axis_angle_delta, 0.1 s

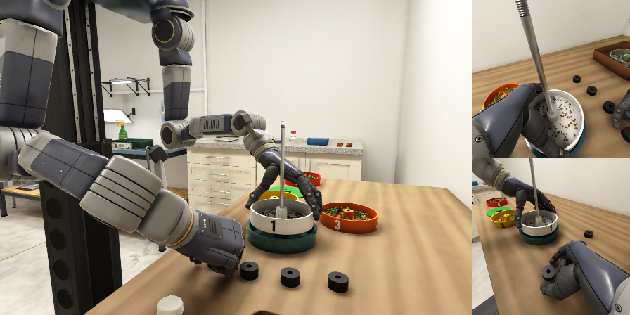R 393 -151 18, -31 50 -81, 85 53 0, 27, tips 15 18 124, 15 76 125, 6 43 75, -10 40 67, -21 39 60. L 472 2 59, 0 -47 -88, -100 0 0, 96, tips 17 24 116, 21 -117 118, 4 -115 120, -13 -112 118, -28 -107 101. Base. Camera 605 -563 268, -38 91 -16, 92 38 -1

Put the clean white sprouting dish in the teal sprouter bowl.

right position: 0.0 0.0 -0.2; gripper: 2.0; thumb: 0.0 0.5 0.0; index: 0.0 -0.5 0.0; middle: 0.0 0.0 -0.1; ring: 0.0 0.0 0.0; little: 0.0 0.0 0.0
left position: 0.0 0.0 -0.1; rotation: 0.38 0.89 0.25 0.1; thumb: -0.1 -0.1 0.0; index: 0.0 0.3 0.1; middle: 0.0 0.2 0.0; ring: 0.0 0.1 0.0; little: 0.0 0.0 0.0
base: 0.0 0.0 0.0
